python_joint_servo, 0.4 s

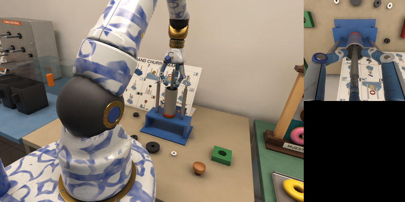R joints 10 32 13 89 -9 61 -53, 557 -3 245, -2 -1 -100, 51 86 -2, 34, tips 0 -25 146, 22 13 146, -21 12 146. Torso joints 579. Base. Camera -162 -204 511, 83 34 -44, 40 -91 5
arm.servo_j([0.169, 0.551, 0.236, 1.561, -0.149, 1.069, -0.922])
arm.gripper.move(0.034)
arm.move_thumb(0.000, -0.025, 0.146)
arm.move_index(0.022, 0.013, 0.146)
arm.move_middle(-0.021, 0.012, 0.146)
torso.move(0.579)
base.move(0.000, 0.000, 0.000)

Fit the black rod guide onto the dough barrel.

arm.servo_j([0.175, 0.470, 0.249, 1.441, -0.125, 1.267, -0.942])
arm.gripper.move(0.041)
arm.move_thumb(0.000, -0.031, 0.146)
arm.move_index(0.026, 0.015, 0.146)
arm.move_middle(-0.026, 0.015, 0.146)
